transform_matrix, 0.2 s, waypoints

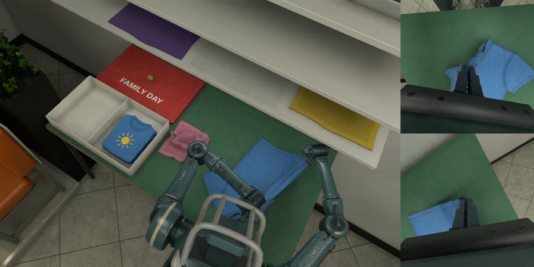R 676 -197 151, 35 -11 -93, -32 -95 0, 3. L 279 -33 137, 0 -1 -100, 32 95 -1, 4. Base. Camera -134 31 1420, 45 20 -87, 50 -87 5
right matrix: 0.880 -0.324 0.346 0.676 -0.303 -0.946 -0.114 -0.197 0.365 -0.005 -0.931 0.151; gripper: 0.003
left matrix: -0.946 0.323 -0.001 0.279 0.323 0.946 -0.007 -0.033 -0.001 -0.007 -1.000 0.137; gripper: 0.004
base: 0.000 0.000 0.000

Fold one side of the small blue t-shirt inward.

right matrix: 0.859 -0.405 0.312 0.663 -0.382 -0.914 -0.137 -0.207 0.341 -0.001 -0.940 0.161; gripper: 0.000
left matrix: -0.914 0.405 -0.002 0.281 0.405 0.914 -0.007 -0.012 -0.001 -0.007 -1.000 0.146; gripper: 0.003
